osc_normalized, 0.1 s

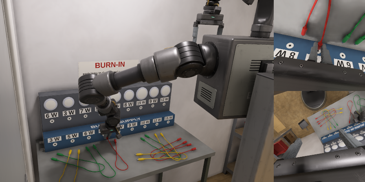R 314 48 634, 0 0 -100, 0 100 0, 110. L 502 491 51, 49 12 -86, -23 97 0, 11. Base. Camera -602 601 712, 92 -23 -32, -23 -97 5

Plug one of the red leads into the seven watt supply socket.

[0.000, 0.000, 0.000, 0.000, 0.000, 0.000, -1.00, 0.015, 0.006, -0.001, 0.000, 0.000, 0.000, 1.00, 0.000, 0.000, 0.000]
